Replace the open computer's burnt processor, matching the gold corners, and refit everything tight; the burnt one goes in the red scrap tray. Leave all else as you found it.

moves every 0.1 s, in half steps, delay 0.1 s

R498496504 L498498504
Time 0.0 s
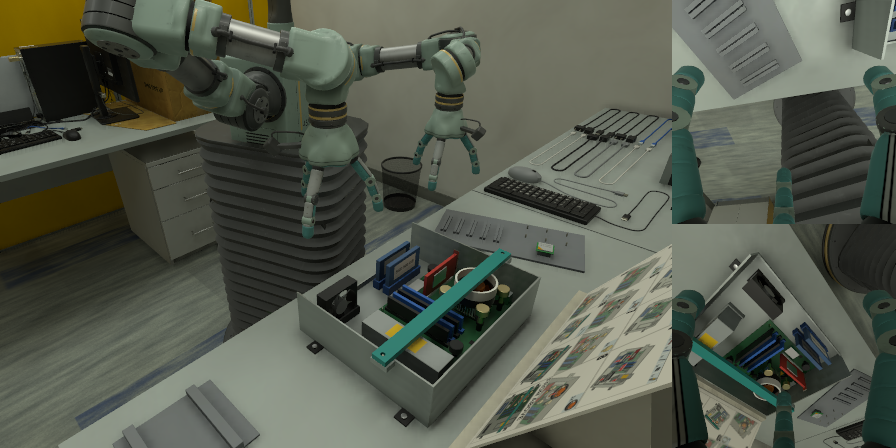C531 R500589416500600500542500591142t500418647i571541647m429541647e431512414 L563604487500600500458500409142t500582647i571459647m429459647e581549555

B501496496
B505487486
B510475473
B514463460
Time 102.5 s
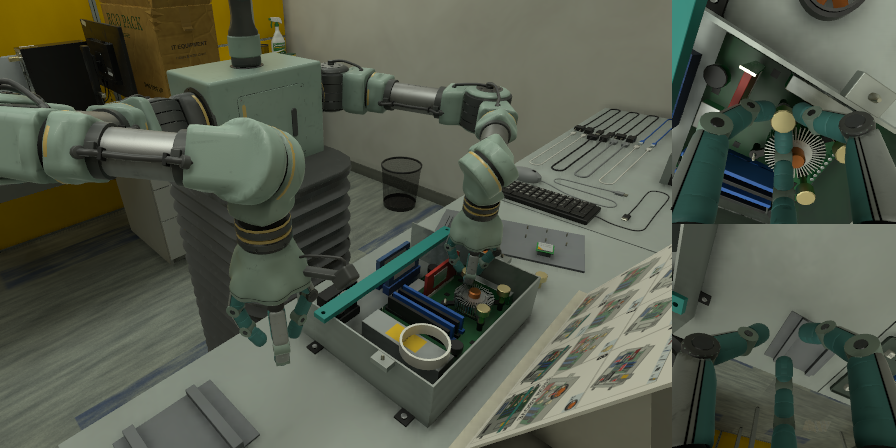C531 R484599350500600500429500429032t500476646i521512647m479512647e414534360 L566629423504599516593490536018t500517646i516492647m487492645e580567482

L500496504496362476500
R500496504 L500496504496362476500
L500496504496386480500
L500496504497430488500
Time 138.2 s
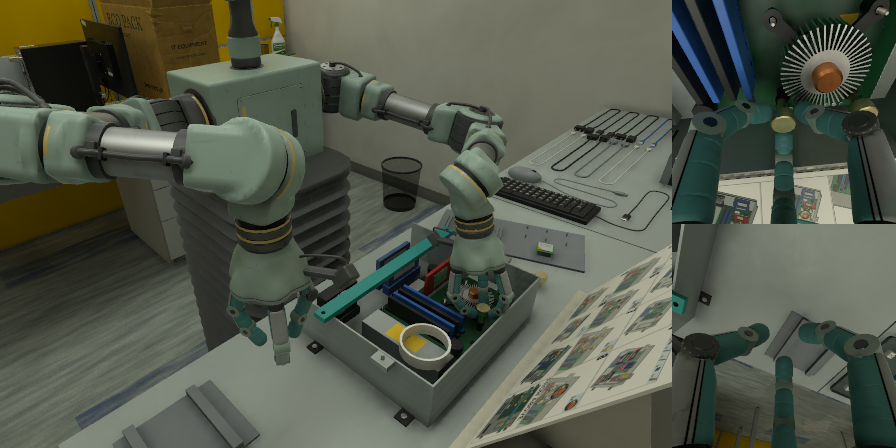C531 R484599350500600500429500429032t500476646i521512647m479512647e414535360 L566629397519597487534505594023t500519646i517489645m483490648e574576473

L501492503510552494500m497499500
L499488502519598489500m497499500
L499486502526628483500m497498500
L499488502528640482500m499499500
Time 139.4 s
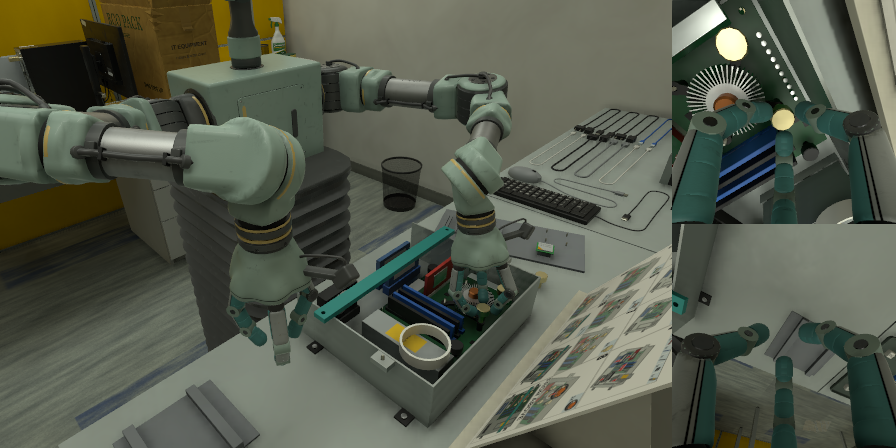C531 R484599350500600500429500429032t500476646i521512647m479512647e414535360 L566628397519597487569478431026t500520646i517489645m481489647e574558472

L501498503529642481500i501500501
L501498503528642482500
L501496503528644482500
L498496504528644482500
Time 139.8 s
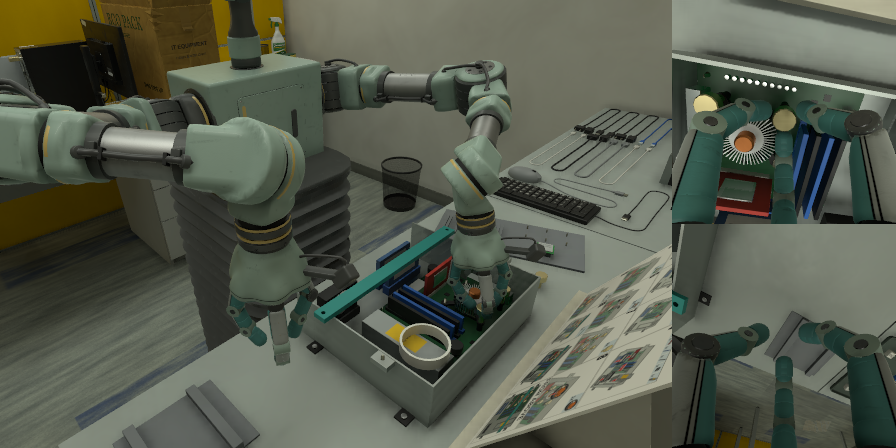C531 R484599350500600500429500429032t500476646i521512647m479512647e414535360 L566628397519597488480491402027t500521646i518489647m481489646e573553471

L498496504526644482500
L498498504526644482500
L501498503527644480500
L501498503529644481500
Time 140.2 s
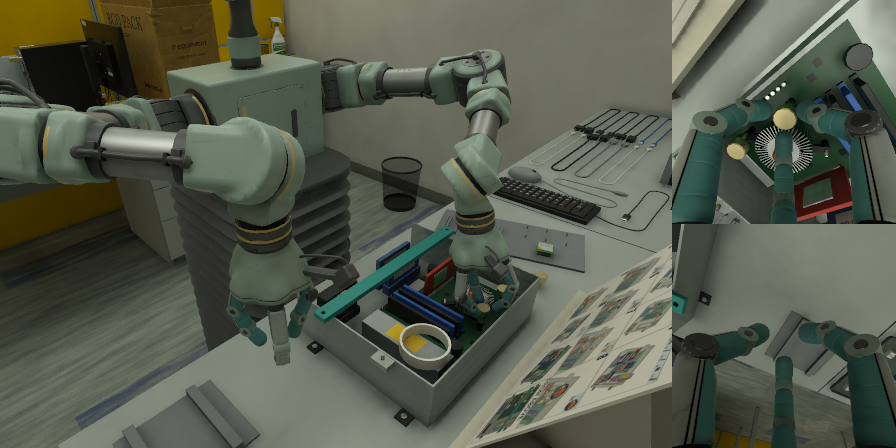C531 R484599350500600500429500429032t500476646i521512647m479512647e414535360 L566628397519597487413511452027t500521646i518489647m481489646e572548470

L501498503529644481500i501500500
L499504502528644482500
L501508503528644482500
L501508503526632483500
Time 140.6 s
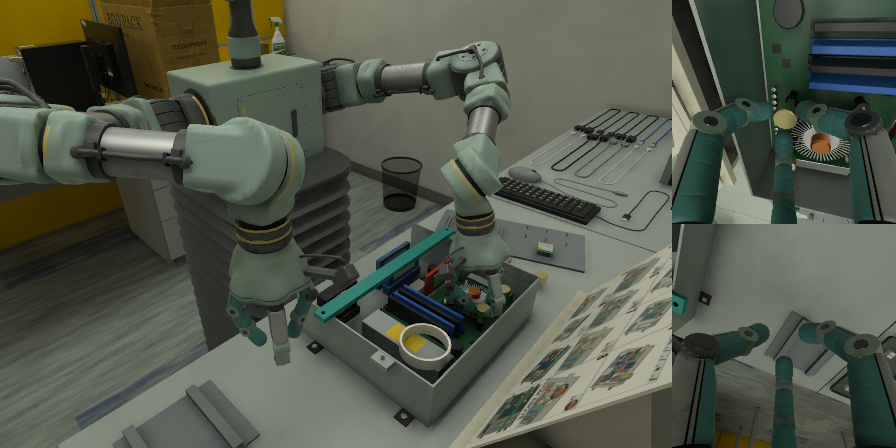C531 R484599350500600500429500429032t500476646i521512647m479512647e414535360 L566628397519597487410523537027t500521646i519489647m481489646e570544469

L498506504517592488500
L498502504
hold
Lt500501501
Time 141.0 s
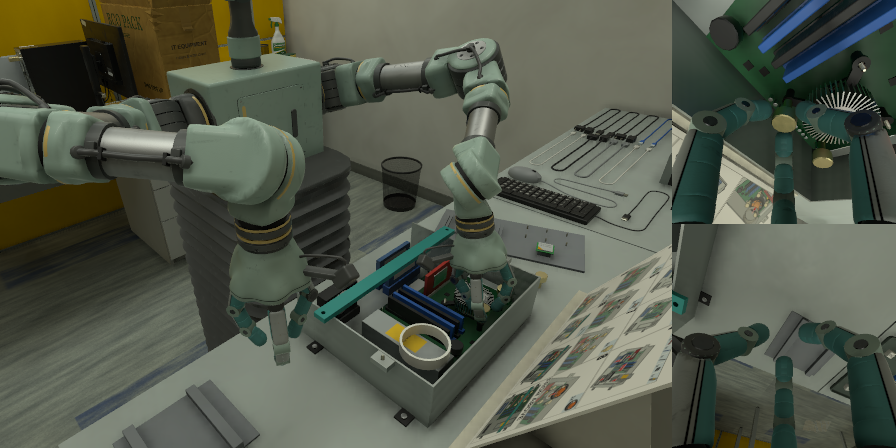C531 R484599350500600500429500429032t500476646i521512647m479512647e414535360 L566629397519597487440522577027t500521646i519489647m481489646e569543468

hold
L501498503500500500500t500497501i496502500m504502500
Lt500496500
Lt500495500i496502500m504502500
Lt500501500i499500500m504503500
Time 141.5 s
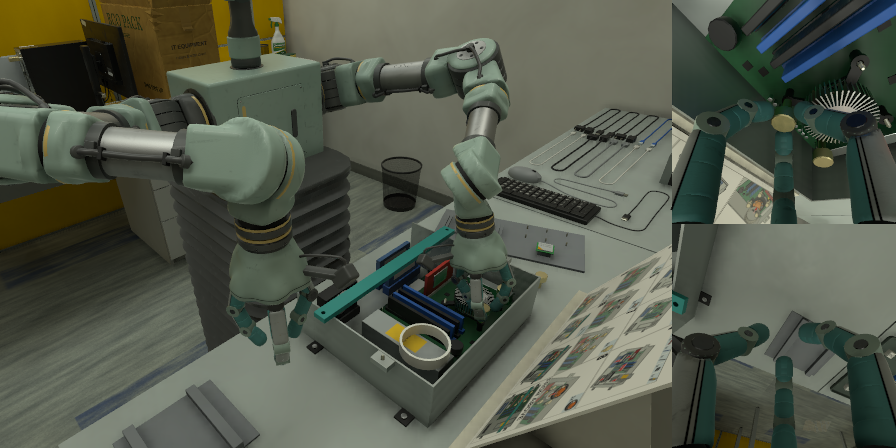C531 R484599350500600500429500429032t500476646i521512647m479512647e414535360 L566629397519597487441522578022t500518647i516490647m484490647e569543468

Lt500496498i494503497m505503497
Lt500489495i487508493m512507493
Lt500484493i482510490m517509490
Lt500488495i486508493m513507493
L498498504497488501500t500487494i486509492m514508492
L501498503490448506500i485510491m515509492
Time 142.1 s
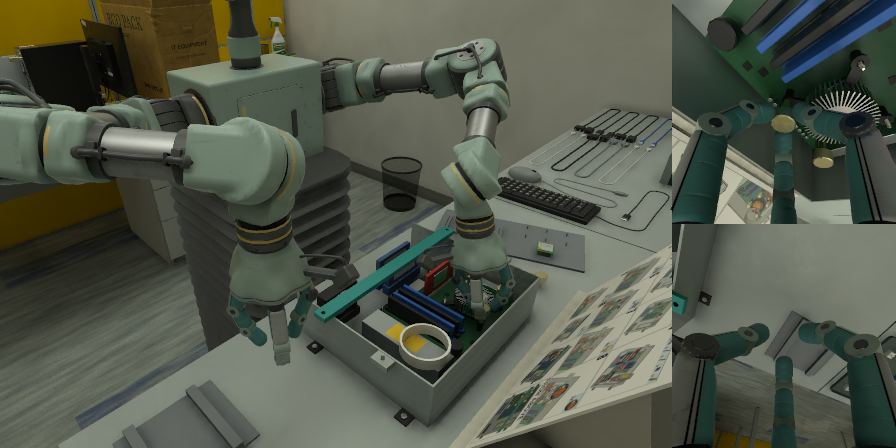C531 R484599350500600500429500429032t500476646i521512647m479512647e414535360 L566629397519597487441522578019t500518646i515491646m485491646e569543468

L501498503481402513500t500486493m515510491
L501498503474372517500i483510490
L499498502472360518500e510528502
L499498502472358518500t500484492i480511488m516511490
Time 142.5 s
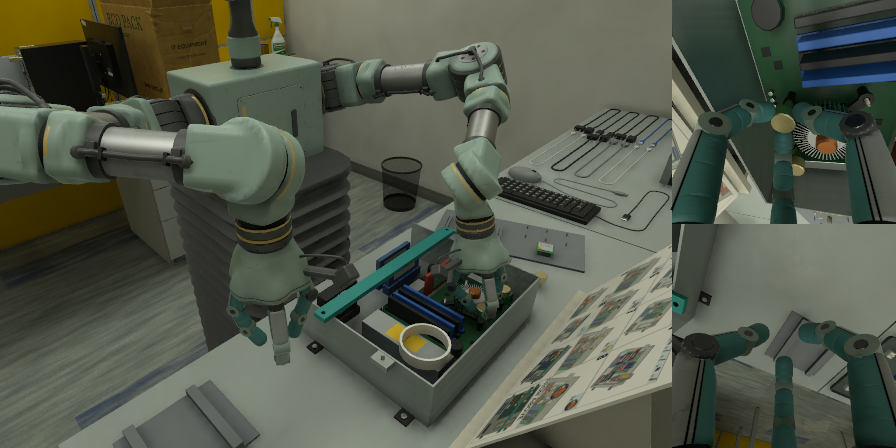C531 R484599350500600500429500429032t500476646i521512647m479512647e414535360 L566630397519597488412522542019t500517646i516492646m486491645e570545469

L499498502472356518500m516512490
L499496502470356517500
L499496502469356519500i479511487m514512491
L502496501469356519500
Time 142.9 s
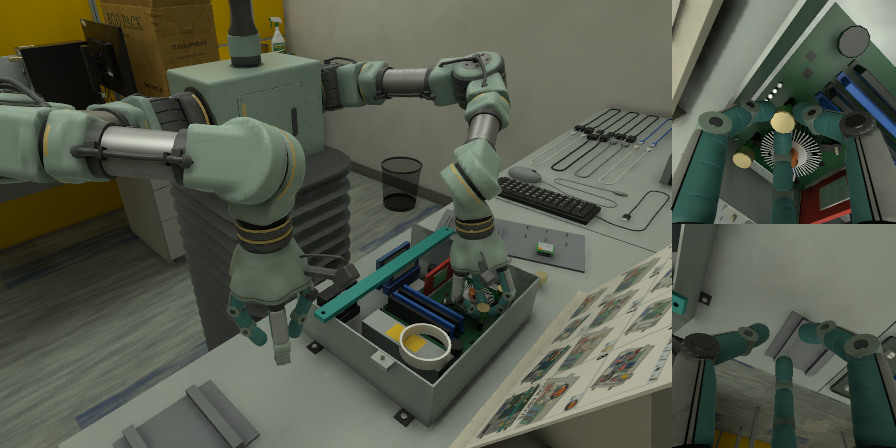C531 R484599350500600500429500429032t500476646i521512647m479512647e414534360 L566630398519597488415510448018t500517646i516492647m487491644e571549469

L502496501469356519500m513511493
L502496501470356517500
L502496501470356517500
L502496501470356517500m512511494
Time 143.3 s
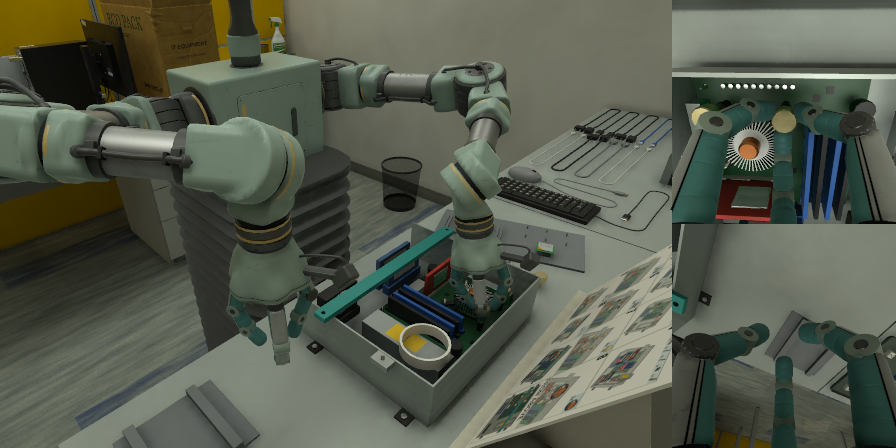C531 R484599350500600500429500429032t500476646i521512647m479512647e414534360 L565630398519597488484491402018t500518647i516493646m488491643e573553470

L502496501469354519500
L504498502469354519500
L504498502470356517500
L504498502470356517500t501482491
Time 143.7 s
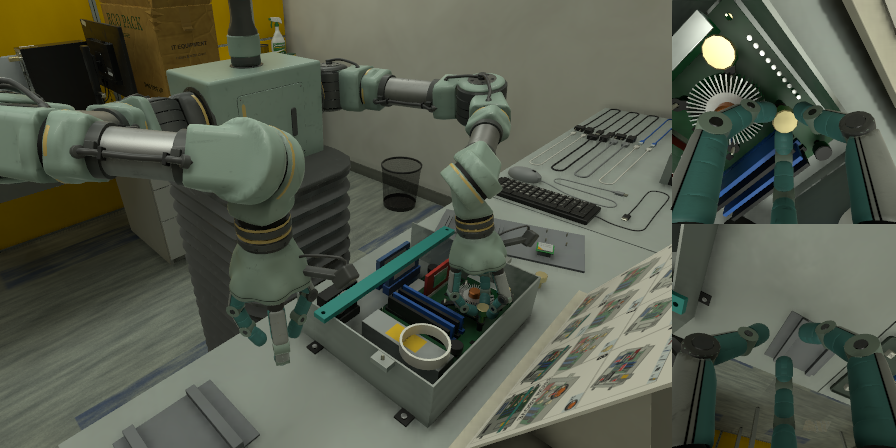C531 R484599350500600500429500429032t500476646i521512647m479512647e414534360 L565629397518598488565479427018t500518647i515493645m486492644e574559471

L502498501470356517500i482510490e501548503
L502498501470356517500
L502498501472356518500
L504498502472356518500t500482490i484511491m516510491
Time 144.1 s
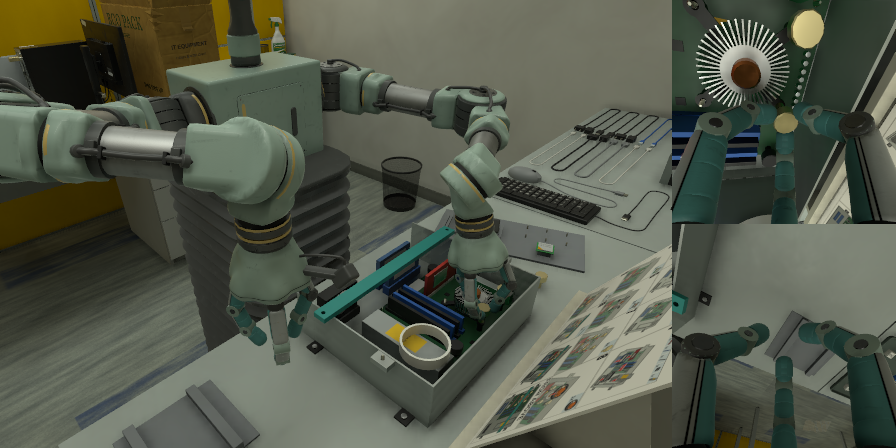C531 R484599350500600500429500429032t500476646i521512647m479512647e414534360 L565629397519597488598482505018t500518647i513492644m485492646e575565472

L503498504470356517500
L503498504470356517500
L503498504473366516500m517512489
L501498503481408511500
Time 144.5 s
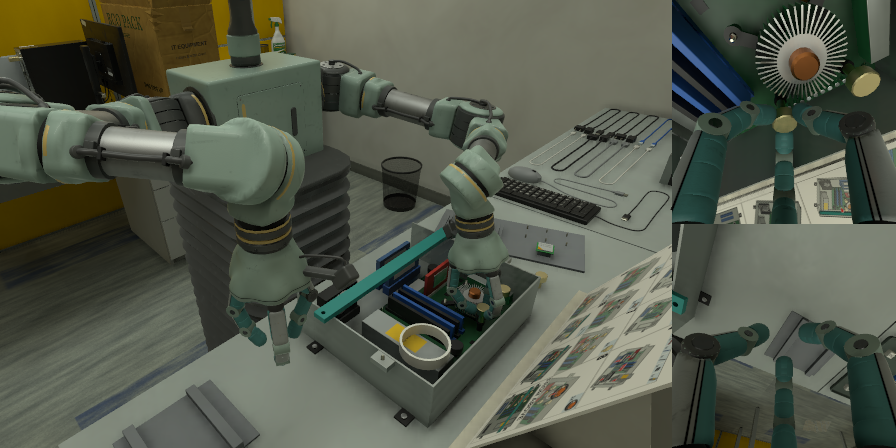C531 R484599350500600500429500429032t500476646i521512647m479512647e414534360 L566629397519597488560499580018t500517646i513491645m484491647e574572473

L501498503489452504500
Lt500485492i484513491m519513488
hold
hold
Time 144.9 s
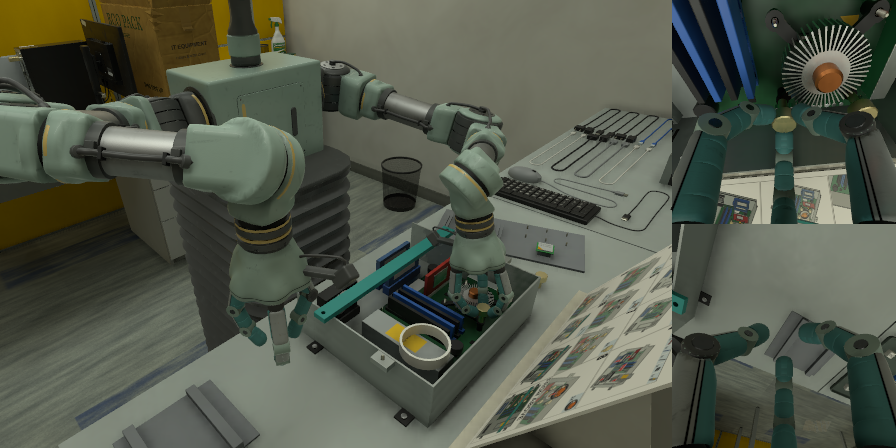C531 R484599350500600500429500429032t500476646i521512647m479512647e414534360 L566629397519597488533505594018t500516646i514491645m484491647e574576472

Lt500489495i489509494m514509492
Lt500497499i496503499m504503498
Lt500501500i501500500m499500500
Lt500502500i502499500m498499500
Lt500503500i502499500m498499500
L501500503
Lm498499500
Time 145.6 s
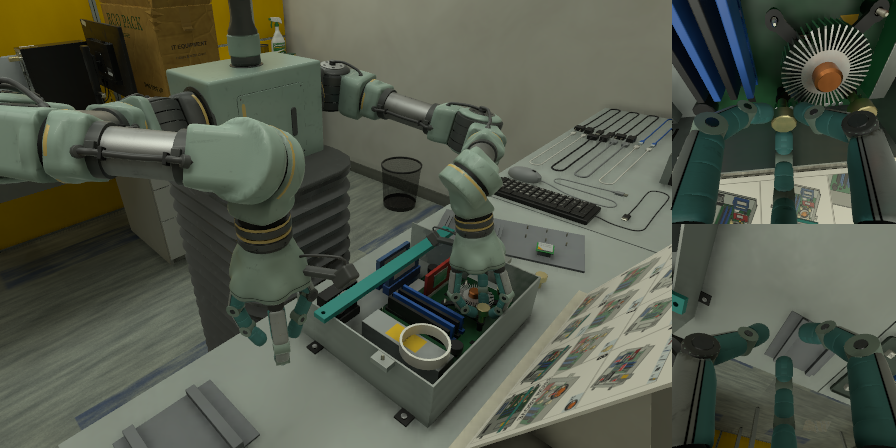C531 R484599350500600500429500429032t500476646i521512647m479512647e414534360 L566629397519597487533506594023t500520646i516489646m483490647e574576473

hold
L501498503503512499500t500499500m497499500
L502492501512552494500
L502488501519598489500
L500484500525628485500m497498500
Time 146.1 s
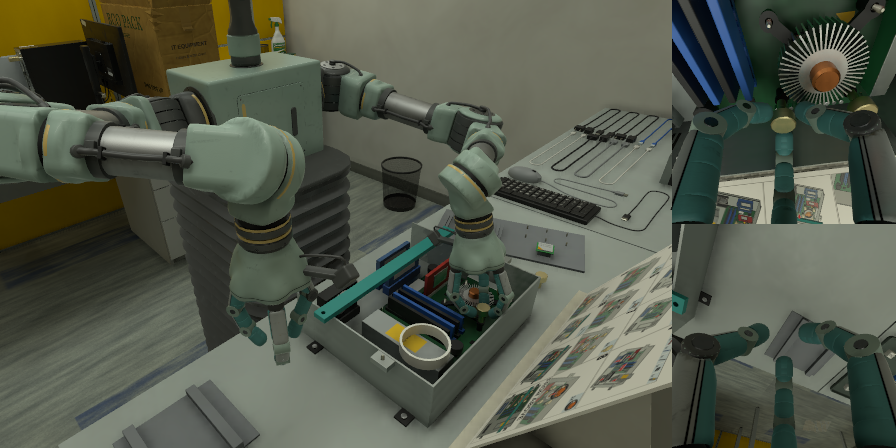C531 R484599350500600500429500429032t500476646i521512647m479512647e414534360 L566629398520597487542503591024t500520646i517489646m482490647e574575473

L499488502528640482500i500500499m497498500
L498490504529642481500m500499500
L498494504528644482500i499501499m501500500
L498496504528644482500
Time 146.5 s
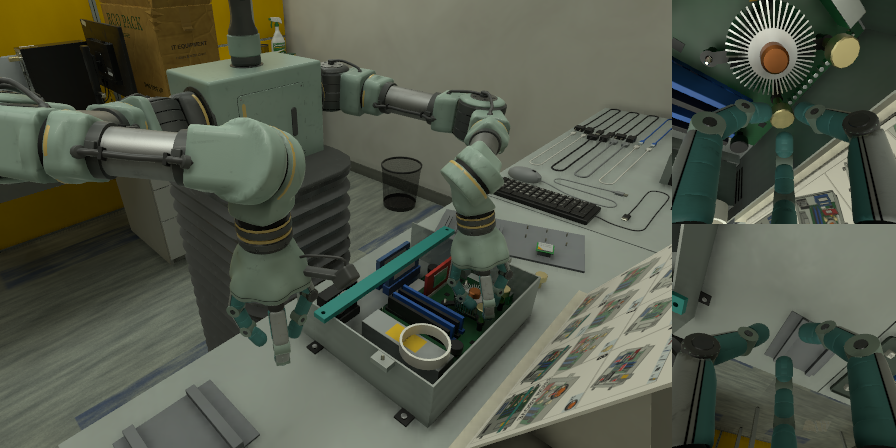C531 R484599350500600500429500429032t500476646i521512647m479512647e414534360 L566628397519597488593486533026t500519646i517489645m479489647e575567472

L500498504528644482500t500501500m500501500
L501498503526644482500i500500501m499500500
L501496503526644482500t500502500i501500501m499500500
L499496502526644482500i502500501m500499500
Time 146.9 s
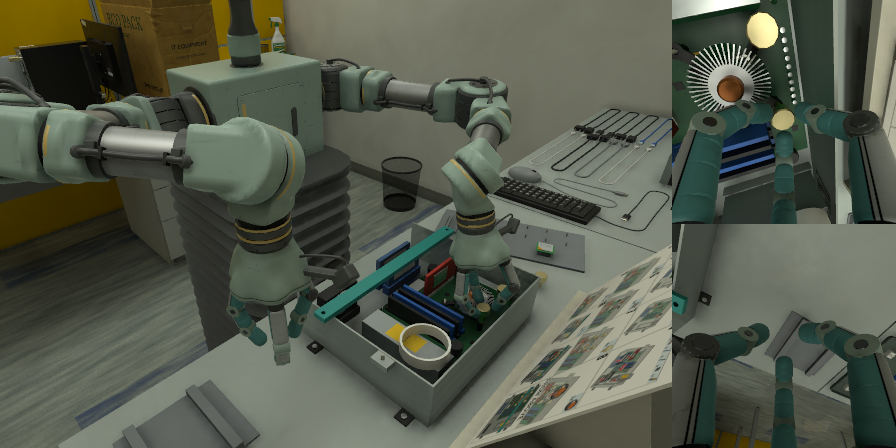C531 R484599350500600500429500429032t500476646i521512647m479512647e414534360 L566627397519597488588477458025t500520646i516489645m480489647e574560472

L498496504527642480500i502500501m501500500
L498498504529642481500t500501501
L498496504529644481500
L501498503528644482500i501500500
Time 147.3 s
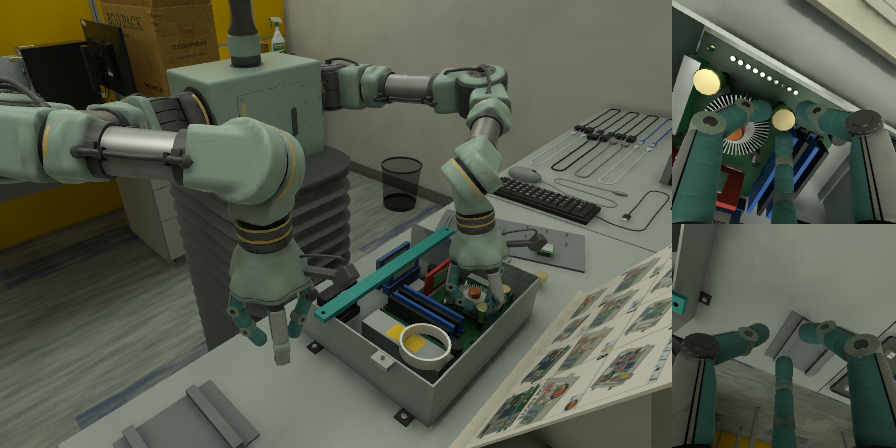C531 R484599350500600500429500429032t500476646i521512647m479512647e414534360 L566627397519597487512485402028t500522646i518489646m480489647e574554471

L501498503528644482500
L501498503526644482500
L498496504526644482500
L498496504528644482500
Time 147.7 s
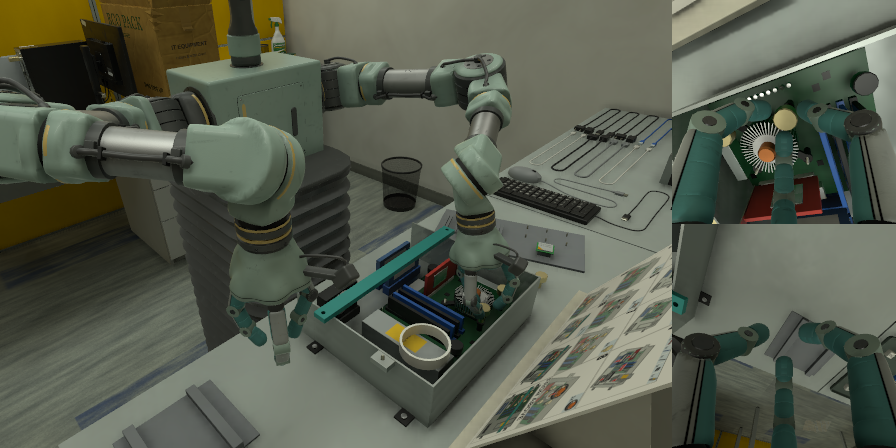C531 R484599350500600500429500429032t500476646i521512647m479512647e414534360 L566628397519597487433504426028t500522647i519489646m481489647e572549470

L498498504529642481500
L501500503529642481500
L501504503528644482500
L501508503528644482500
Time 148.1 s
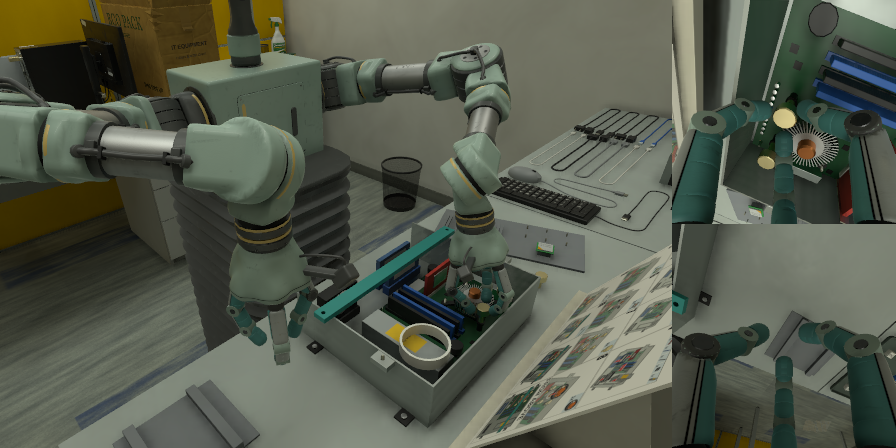C531 R484599350500600500429500429032t500476646i521512647m479512647e414534360 L566627397519597487402519493028t500522647i518489646m481489647e570545469

L501508503526634483500
L498506504517592488500
L498502504
Lt500501500
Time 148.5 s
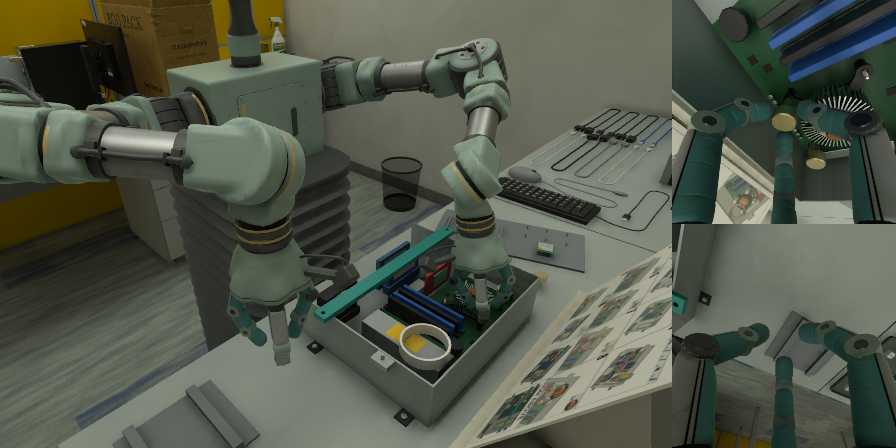C531 R484599350500600500429500429032t500476646i521512647m479512647e414534360 L566629397519597487436522573028t500522647i519489646m481489647e569543468

hold
L501500503500500500500
hold
Lt500502500
Lt500496500i496502500m505503500
hold
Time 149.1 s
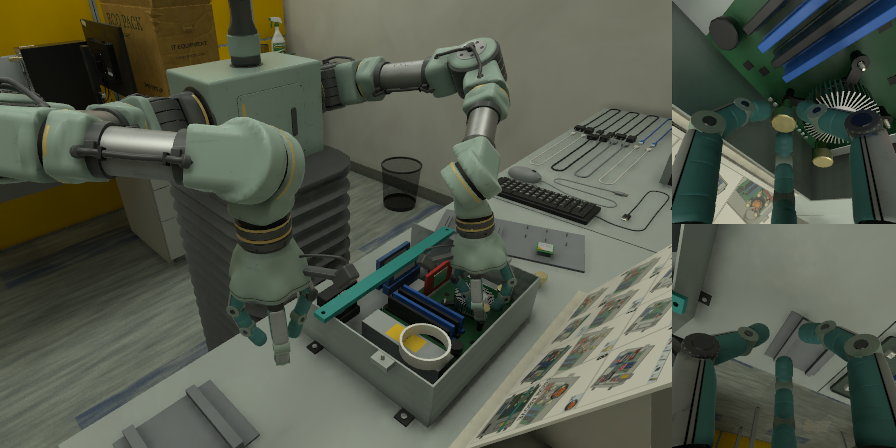C531 R484599350500600500429500429032t500476646i521512647m479512647e414534360 L566629397519597487441522577028t500522646i519489646m481489647e569543468

hold
Lt500501500i499501500
Lt500495497i493505496m509505495
Lt500488495i485509492m516509491
L498498504497490501500t500484492i480511488m520512487
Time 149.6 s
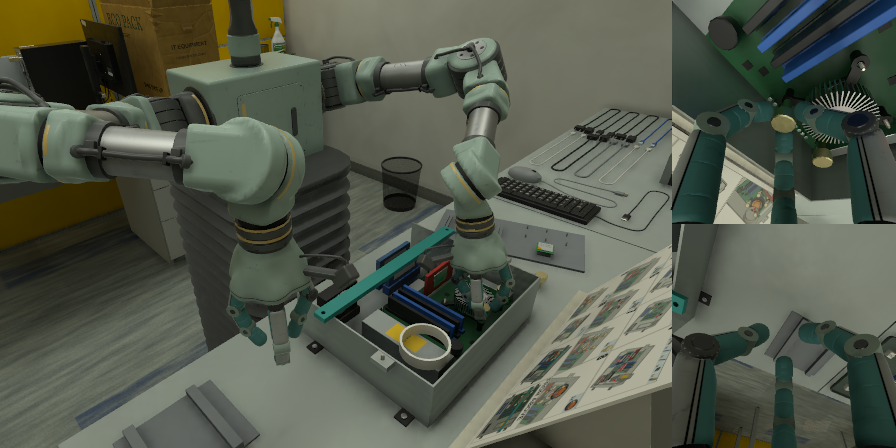C531 R484599350500600500429500429032t500476646i521512647m479512647e414534360 L566629397519597487441522577021t500519646i516491646m484491647e569543468

L498496504490448506500
L498496504481404513500e507522503
L499496502474372517500
L499496502472360518500
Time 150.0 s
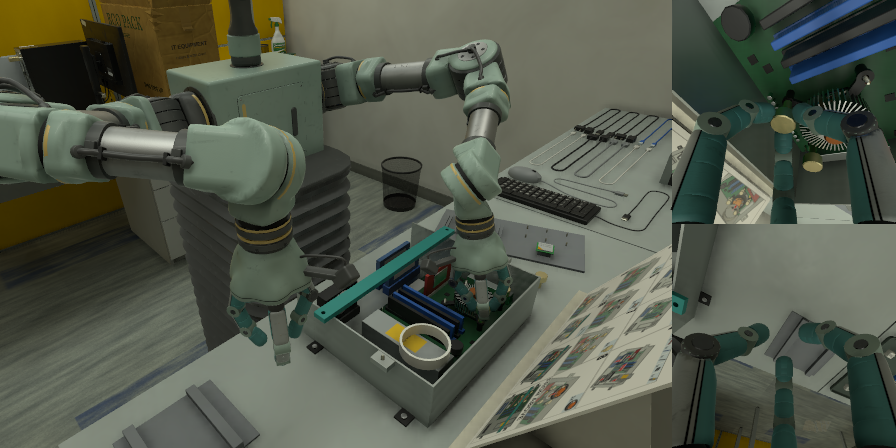C531 R484599350500600500429500429032t500476646i521512647m479512647e414534360 L566630397519597488422523559018t500517645i515491646m486491646e570544468

L499494502472356518500
L499494502469356519500t500486494m517512490
L499494502469356519500
L500494500470356517500t500486493i479510487m515513491
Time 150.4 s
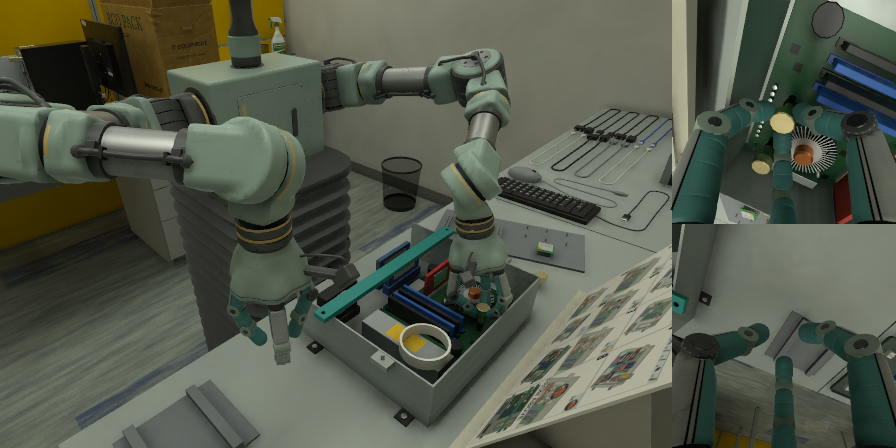C531 R484599350500600500429500429032t500476646i521512647m479512647e414534360 L566630398519597488404516478018t500517645i517492646m487491645e571548469

L500496500470356517500
L502496501470356517500
L502496501469356519500
L502496501469356519500t500485492i478509487m513512492
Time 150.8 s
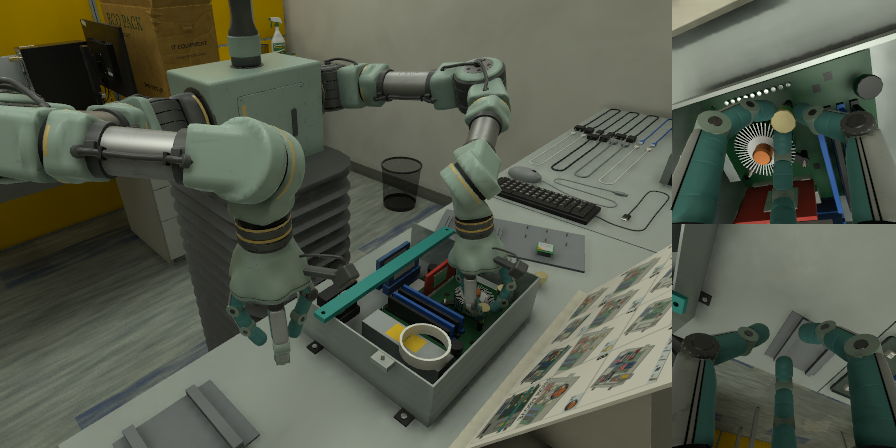C531 R484599350500600500429500429032t500476646i521512647m479512647e414534360 L565630398519597488454498411018t500518646i517493646m488491644e572552470

L502496501470356517500
L502496501470356517500
L504496502470356517500i479508488m512512493e506544505
L504496502470356517500
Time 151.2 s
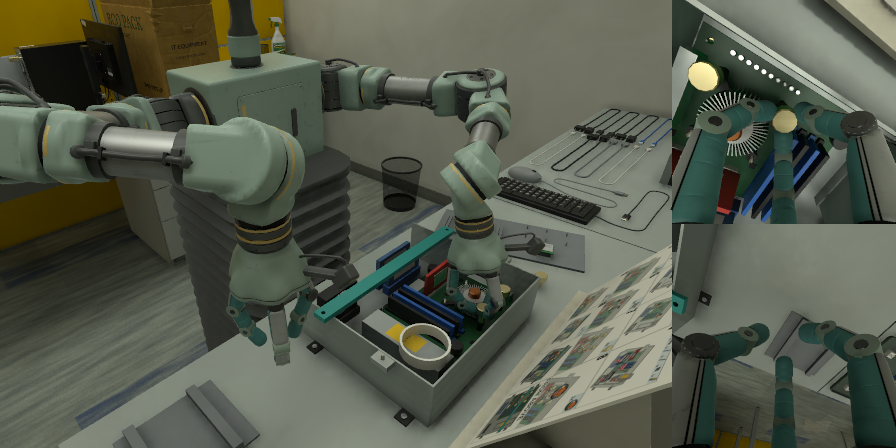C531 R484599350500600500429500429032t500476646i521512647m479512647e414534360 L565629397519598488538482409018t500519646i516493645m487492644e574557471

L504496502470356517500
L504496502470356517500t501483491i482508490m515511492
L504496502470356517500
L502496501470356517500i484509491m517510490
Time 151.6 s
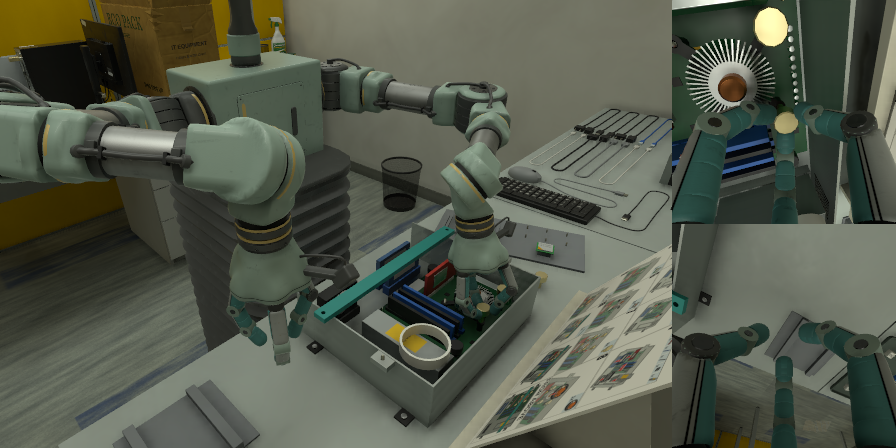C531 R484599350500600500429500429032t500476646i521512647m479512647e414534360 L565629397519598488590478463018t500519646i514492644m485493646e575564472

L502498501472356518500
L502498501472356518500i485510492m519511489
L503496504472356518500
L503498504473366516500
